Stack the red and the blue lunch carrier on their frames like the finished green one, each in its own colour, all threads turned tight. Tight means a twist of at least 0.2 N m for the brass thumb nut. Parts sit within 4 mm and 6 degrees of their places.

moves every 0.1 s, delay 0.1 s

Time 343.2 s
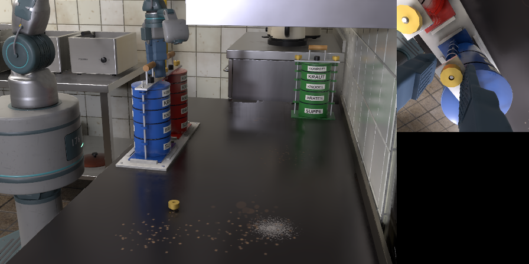C518 R471566591503600494555493417034e390455620

R504499507500437500500
R502499507500437500500
R500499508500437500500
R498499508501438500500
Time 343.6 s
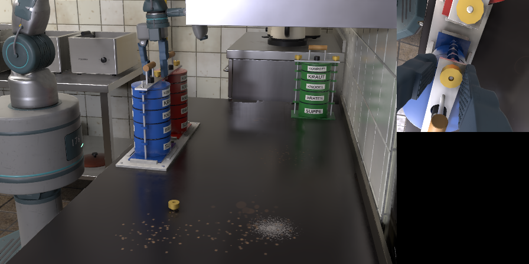C518 R472566593506600497598494479034e390455620

R496499507501442500484
R496499504501462500500
hold
hold
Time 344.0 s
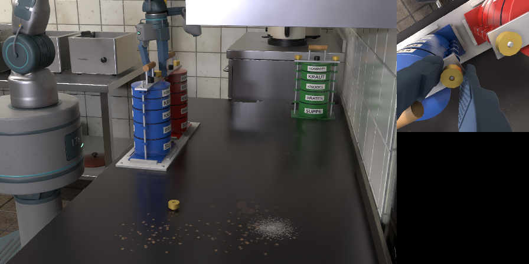C518 R471566596505600503584494554025e390454620

R499498500500504500500
R500498498500525500500
R501498495500548500490
R500498494500560500500
